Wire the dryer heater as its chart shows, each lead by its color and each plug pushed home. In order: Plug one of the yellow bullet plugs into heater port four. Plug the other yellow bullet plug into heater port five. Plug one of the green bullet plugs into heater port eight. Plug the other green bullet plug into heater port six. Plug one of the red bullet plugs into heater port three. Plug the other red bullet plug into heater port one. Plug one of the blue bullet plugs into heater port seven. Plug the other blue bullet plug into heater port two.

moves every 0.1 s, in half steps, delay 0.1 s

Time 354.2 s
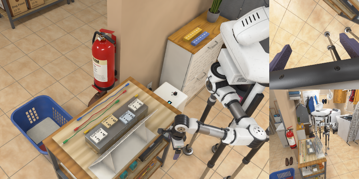C548 R568801419500600500491500600110e657759412

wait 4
R500498500
R500490500e500490500
R500476500e500476500
R500468500e500466500
R500472500e500470500
R500486500
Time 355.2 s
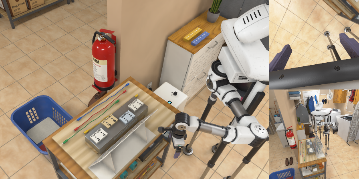C548 R568796419500600500491500600110e657753412

hold
hold
R500498500
hold
hold
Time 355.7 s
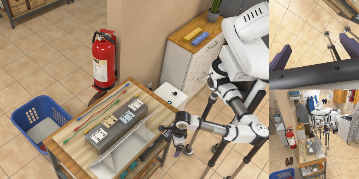C548 R568795419500600500491500600110e657752412

hold
hold
hold
hold
hold
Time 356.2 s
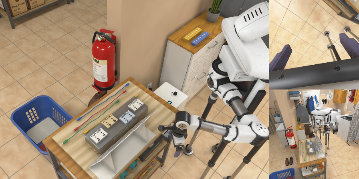C548 R568795419500600500491500600110e657752412

R486492493498502507460
R467480487498506515460
R441464475495510528460
R419446462492514539460e489512496
R408428453489516547460e486508496
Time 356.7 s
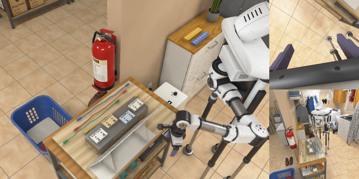C548 R558789415484599497496502600084e655754412

R404412446484514551460e486510496
R409402445481512554460e485512498
R416396444480510553473e486512496
R426388443478508551500e485512498
R434382443477506550500e485512498
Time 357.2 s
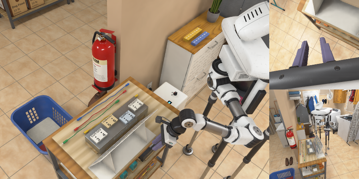C548 R534763401440579488504518598021e650757411

R444376440476504551500e485506498
R454376439477500550500e485510498
R466372440476498548500e485506498
R474366440476496548500e482502497
R484366439476492548500e479504497
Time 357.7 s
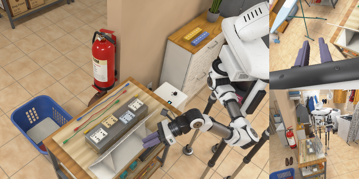C548 R521729385412542476493539592021e645758410

R494366439476490548500e479504497
R504366441479490548500e483506499
R514366440479488548500e480504499
R525366441477486550500e477504499
R533370441480484550500e472506498
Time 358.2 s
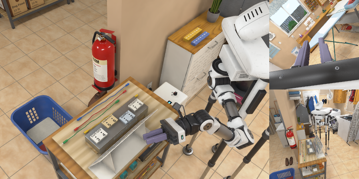C548 R522692369407495464466548581021e639758409

R542372442483482553500e465510499
R549374444482480556500e445520501
R557378447482478558500
R561384451485478561500
R555394465489480566500
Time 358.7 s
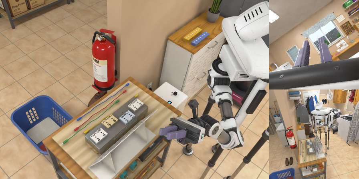C548 R535658354430445455432533565021e622762410

R544406483493484570500
R515430505502490565500
R487452528509496556500
R475472541524500545500e316472630
R473492539539504538500
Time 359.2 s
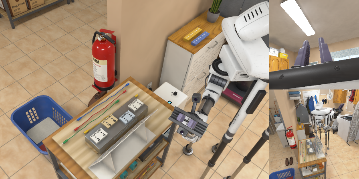C548 R541637354474418449419489558021e574761432

R484530522555506526500
R493578501571508514500e388438676
R498618486575508503500e426446648
R495640483571508496500e455462615
R492648488564510491500e474480579
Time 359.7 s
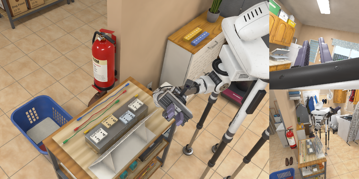C548 R538656356479455413427448544021e548749470

R489646499559510488500e482490564
R482644510553512485500
R480640520549514486500
R477642528545516484500
R474638537544518483500e493506541
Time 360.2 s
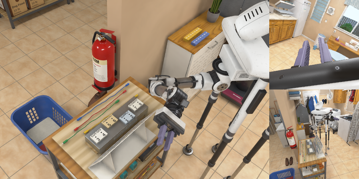C548 R533695358465505406424440525021e544751483

R472634546541520483500e495500542
R471628555539520481500
R471626561537522481500
R470624566535522482500
R469620573534522481500e497516542
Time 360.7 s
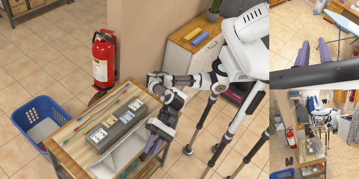C548 R525732372452543424419446520021e543755495

R468612579530522479500
R470598572524520482500
R474582561519518483500
R480554544512512487500
R488532526506506492500e502504520
